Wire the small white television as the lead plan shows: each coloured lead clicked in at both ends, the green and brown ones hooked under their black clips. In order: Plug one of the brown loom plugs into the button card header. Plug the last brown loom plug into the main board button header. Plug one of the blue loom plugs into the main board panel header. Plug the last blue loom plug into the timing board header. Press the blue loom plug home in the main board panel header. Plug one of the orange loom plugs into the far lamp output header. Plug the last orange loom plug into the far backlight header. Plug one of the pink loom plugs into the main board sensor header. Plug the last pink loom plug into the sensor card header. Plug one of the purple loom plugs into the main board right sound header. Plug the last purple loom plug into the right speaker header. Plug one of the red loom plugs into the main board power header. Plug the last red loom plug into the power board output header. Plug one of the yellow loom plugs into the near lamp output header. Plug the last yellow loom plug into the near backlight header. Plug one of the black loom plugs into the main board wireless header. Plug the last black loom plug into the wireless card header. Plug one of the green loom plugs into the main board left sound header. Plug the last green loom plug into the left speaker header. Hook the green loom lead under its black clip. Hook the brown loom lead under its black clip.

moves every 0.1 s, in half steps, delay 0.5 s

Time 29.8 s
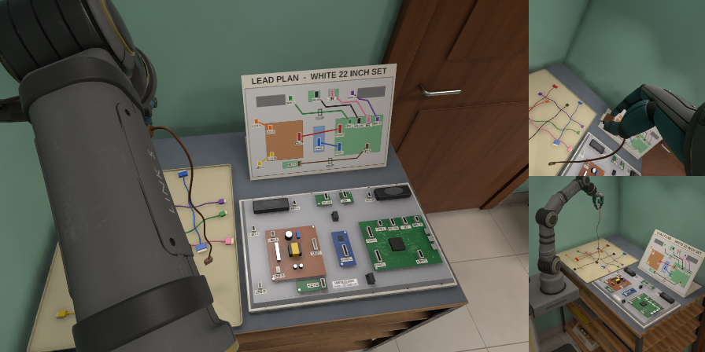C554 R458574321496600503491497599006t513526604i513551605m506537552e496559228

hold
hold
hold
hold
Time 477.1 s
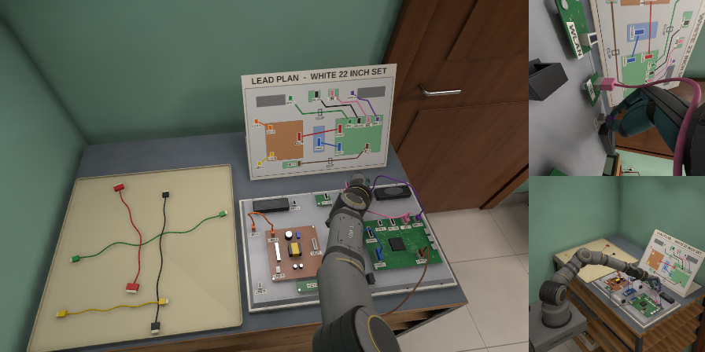C554 R569677361565574515495484599001t511531603i513549605m505538553e526611259

hold
hold
hold
Rt510526487i506472485
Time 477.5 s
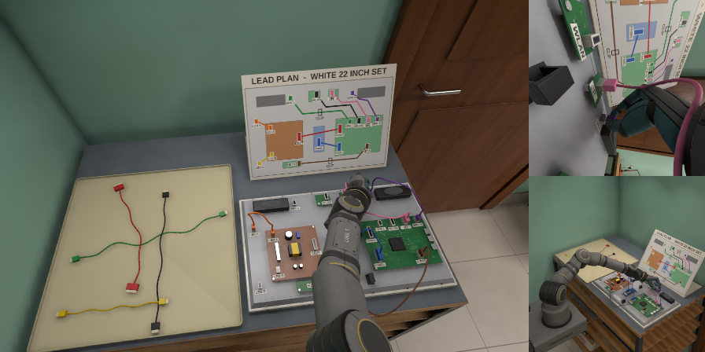C554 R568678361566574517496481598000t511531603i513550605m505538553e524613258

hold
hold
R512512500495500510500
R513510502491500520500
R514512501494502520500
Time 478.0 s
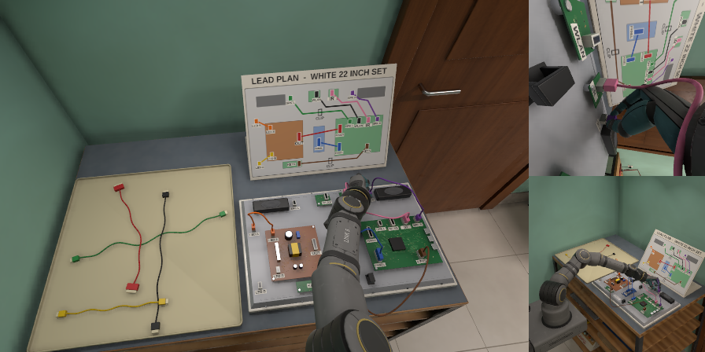C554 R568678361565574517496481598000t511531603i513550605m505538553e524613258

R512518500499504514500
R509524499506506506500
R508526498507508503500
R506524499506506501500
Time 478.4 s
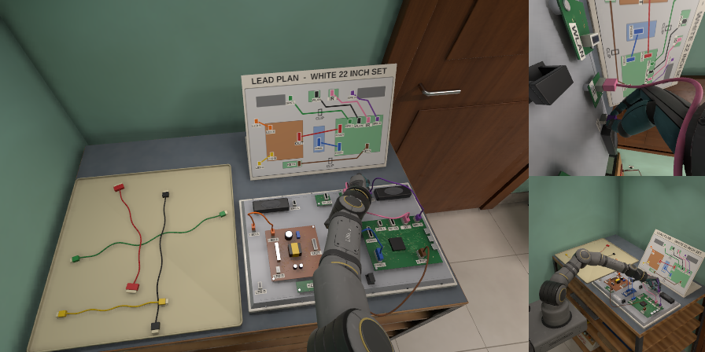C554 R569678361564575516496482598000t512531603i513550605m505538553e525613258

hold
R506518499
hold
hold
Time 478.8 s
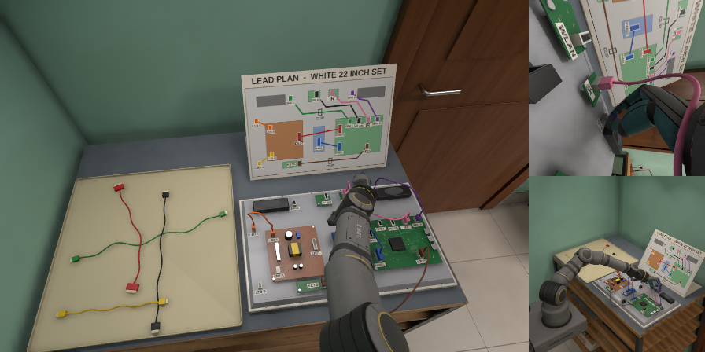C554 R569679361558580516499481598001t513531603i513550605m505538553e528609260

hold
hold
hold
R504506500
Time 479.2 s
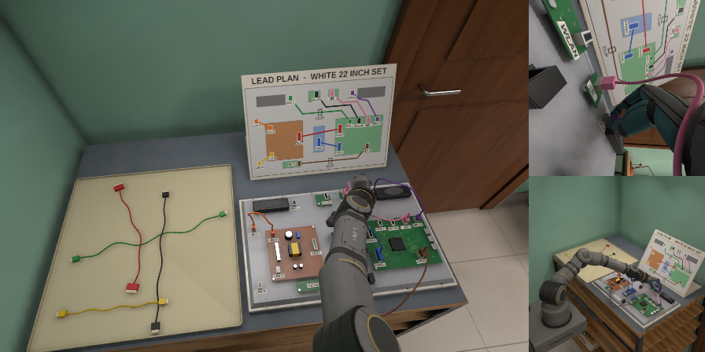C554 R569679361558580517501479598000t513531603i513550605m505538553e526612259

R503498498500500500500
hold
R502500499
hold
Rt506526488
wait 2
Rt503514495i503485494
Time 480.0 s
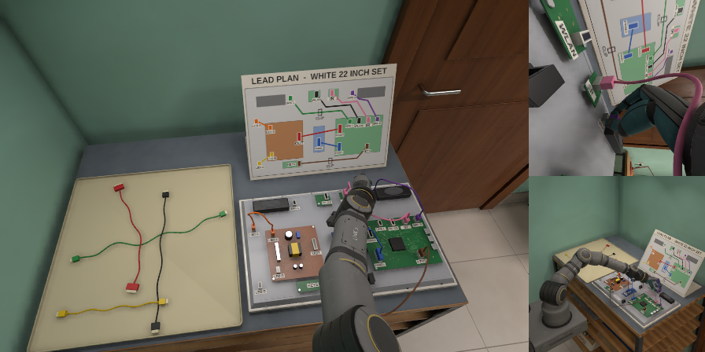C554 R569679361558580517501479598001t514531604i513550605m505538553e526611259

Rt500500499i500500501
Rt500499500i500501500
Rt500498500i499501500
Ri499501499
Rt501498500i500502499
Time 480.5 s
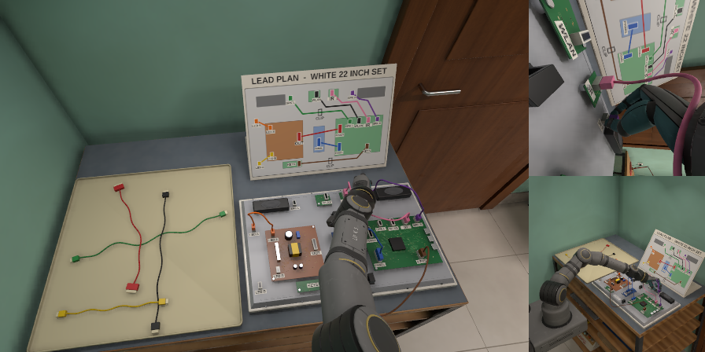C554 R569679361558579517501479598001t514530604i513550605m505538553e526611259

Rt501498500i500502499
hold
Rt500498500m500500502
Rt499499500m500499505
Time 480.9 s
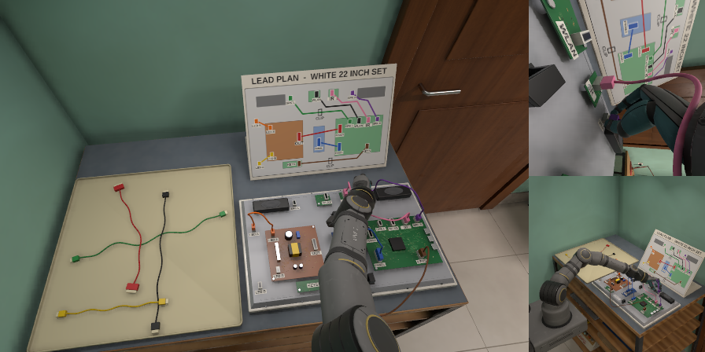C554 R569679360558580517501479598004t514528604i513552606m505538553e526611259

Rm500499504
Rt499499500m500499506
Rt499499500
Rm500500504
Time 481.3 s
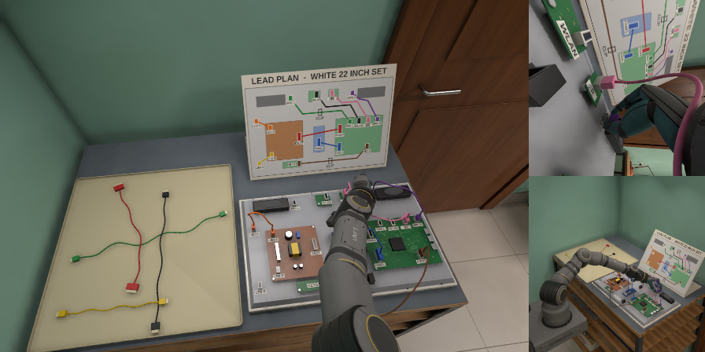C554 R569679360558580517501479598007t515526604i513554605m505538553e526611259

hold
Rm500500502
hold
hold
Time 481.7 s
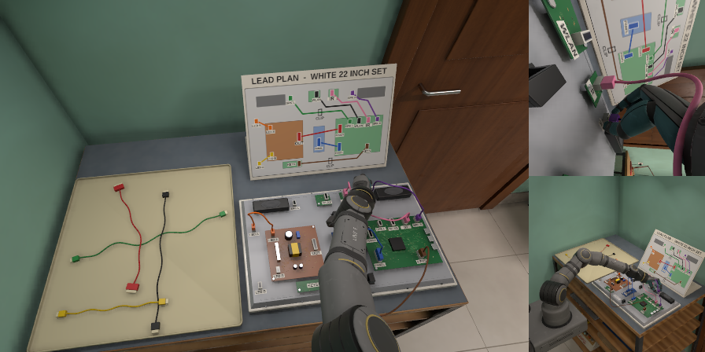C554 R569679360558580517501479598008t514525604i513555605m505537558e526611259

R502490499
R502482499
R502474499
R500474500497500499500
R500480500489494497500
R500486500478488495500
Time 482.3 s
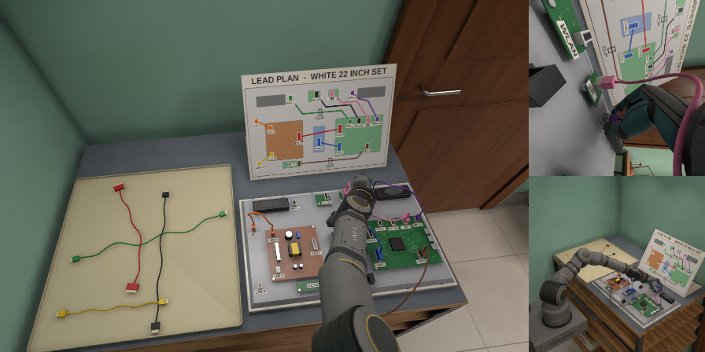C554 R569679360558580517501479598008t513525604i513555605m506536562e526611259

R500490500469482491500
R498492501466482490500
R498492501474486492500
hold
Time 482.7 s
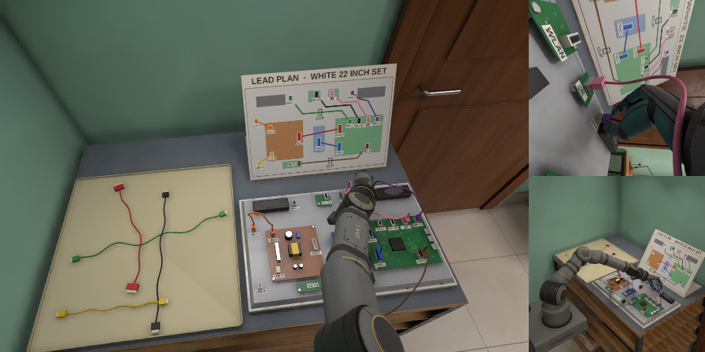C554 R569675360558580516500480598008t513525604i513555605m506536562e527607258

hold
hold
hold
Rt499501500i500498500
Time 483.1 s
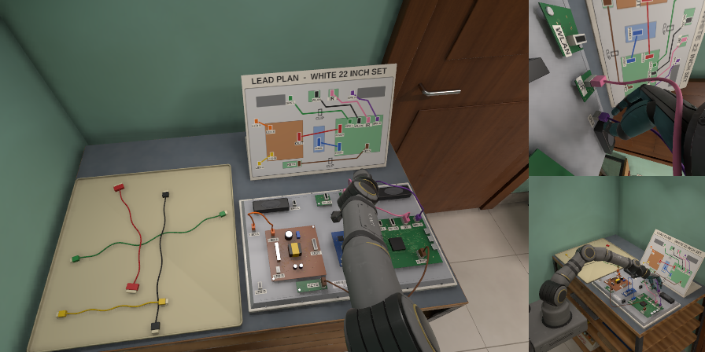C554 R569674360561579509491496600008t513525604i513555605m506536562e534602260

Rt499503500i500496500
hold
Rt500503500i500496500
Rt500503500i500496500
Ri500496500
Rt500503500i501496500
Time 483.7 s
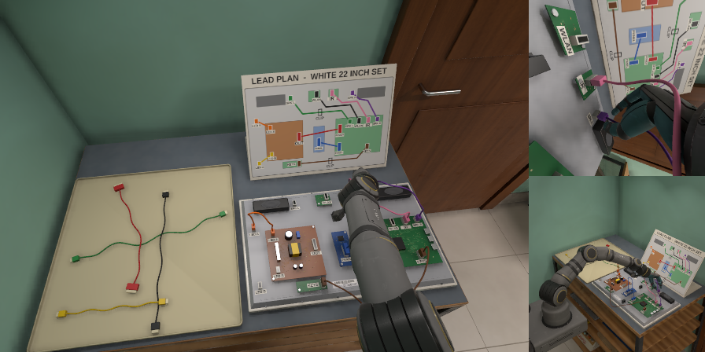C554 R569673360562579507489500599008t513525604i513554605m506536562e537600261

Rt500503500i501496500
Rt500503500i501496500
Rt500503501i500496500
Rt500504500i500495499
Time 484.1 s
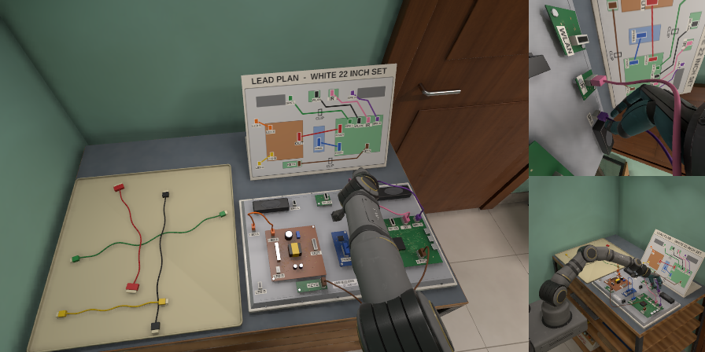C554 R569673360562579507489500599002t513528604i513550605m506536562e537600261

Rt500505500i500494499
Rt500507500i501494498
hold
Rt501507498i501494498
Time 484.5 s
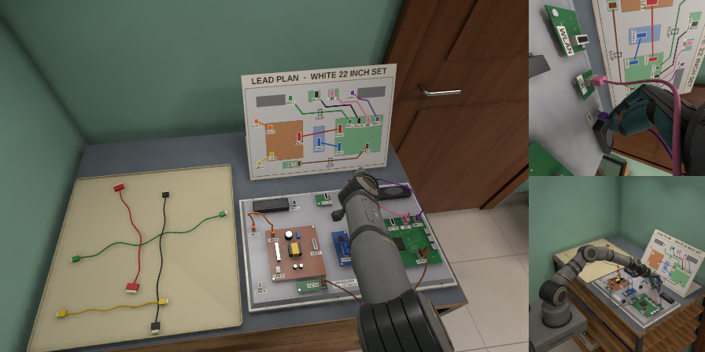C554 R569673360562579507489500599000t513531604i514546606m506536562e537600261

Rt503516495i502488495m500500498
Rt504523492i503483492m500500497
Rt503525491i503482491
Rm500500497
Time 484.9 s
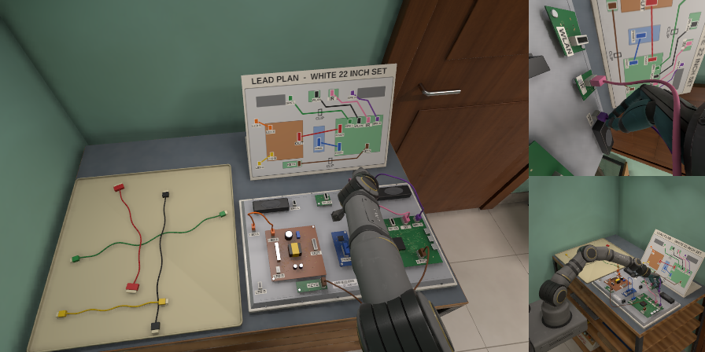C554 R569673360562579507489500599000t512532606i514544606m506536562e537600261

Rm500500497
Ri502487493
Rm500500497
hold
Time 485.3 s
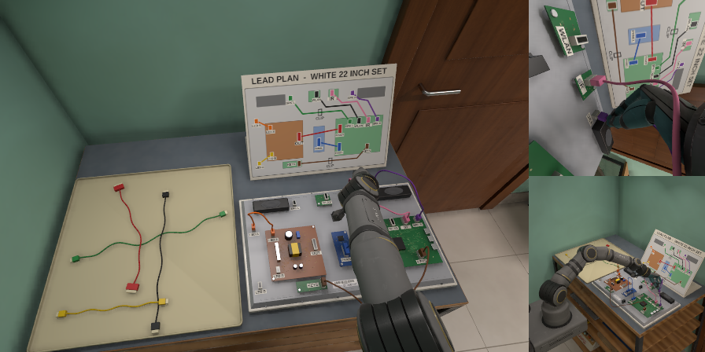C554 R569673360562579507489500599000t510536605i516536603m506537561e537600261

hold
R500502500t508520492i503485491m500500497
R500506500t508521491i503483490
R502508503501500502500t508522491
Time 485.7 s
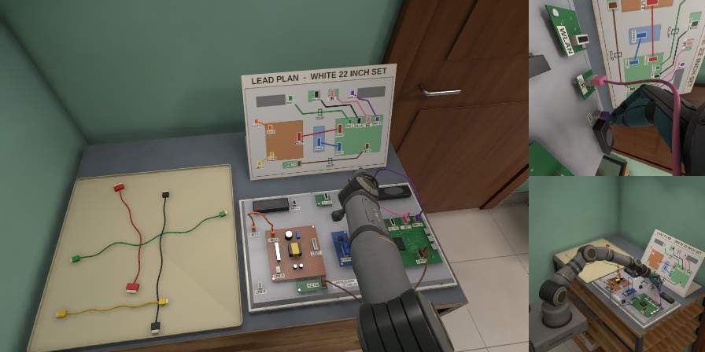C554 R569674360562579507489500599000t507540604i515535603m505537558e537600261

R506508506503500501500t508520491m500500498
R507508507504500502500m500500498
R506510506506500501500
R503512505507500500500
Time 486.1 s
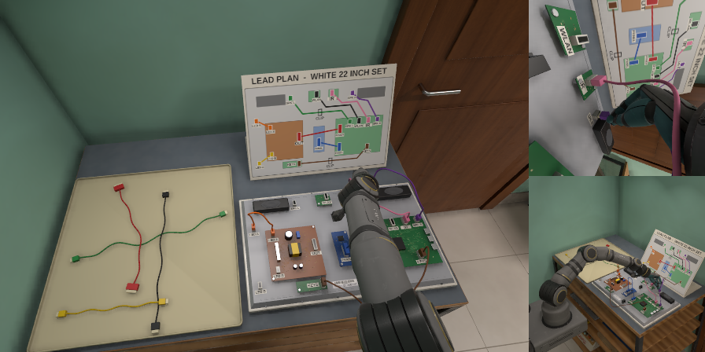C554 R569674360562579507489500599000t507540604i516535603m505538557e537600261

R503512501507500500500
R503510501507500500500
hold
hold
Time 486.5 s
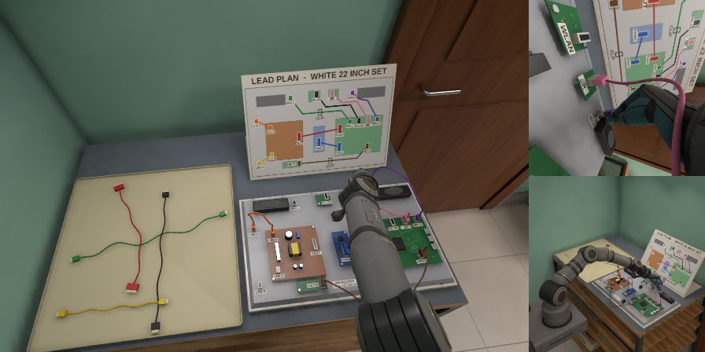C554 R569675361561579508489499599000t507544603i516532601m505540556e537602262

hold
R500500500
hold
hold
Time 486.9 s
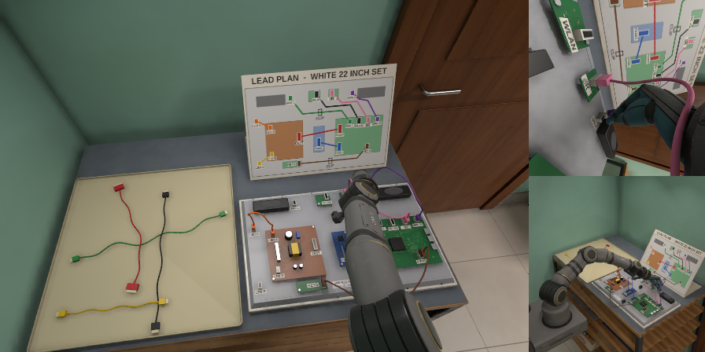C554 R570677361561579511489494599000t507544602i516532601m505540556e535604262

hold
R502504499503500501500
R502508499
R502508499503500501500
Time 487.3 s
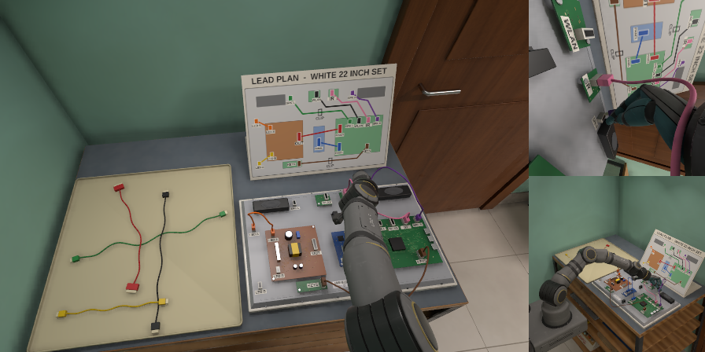C554 R570677361561578512489494599000t507544602i516532601m505540556e535604262

hold
hold
hold
R497484495493500500500
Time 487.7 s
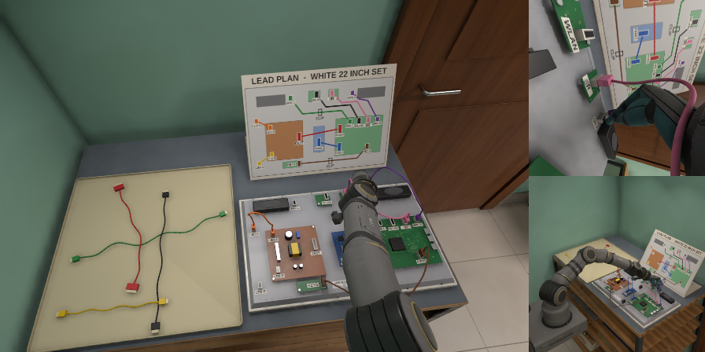C554 R570677362561578512489493599000t507544602i516532601m505540556e534604261

R495470491485500498500
R496470493485500498500
R498480497
hold
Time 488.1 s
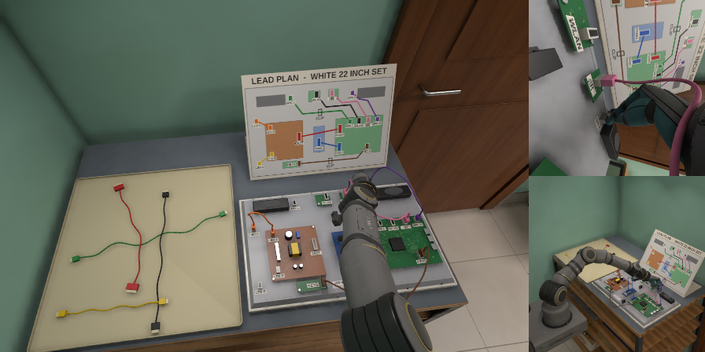C554 R570678361561578513489492599000t507544602i516531601m505540556e534605261

hold
hold
Rm500499499
Rt507510496i501494497m500499500
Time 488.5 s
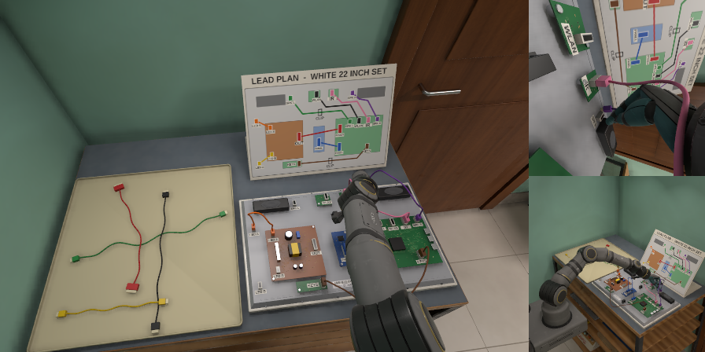C554 R569675360561579508489498599000t507544602i516531601m505540556e536602261

Rt506495501i498509503m500497503
R502500499t506483502i497522505m500498503
Ri497521504m500497505
Rt506484502m500499504
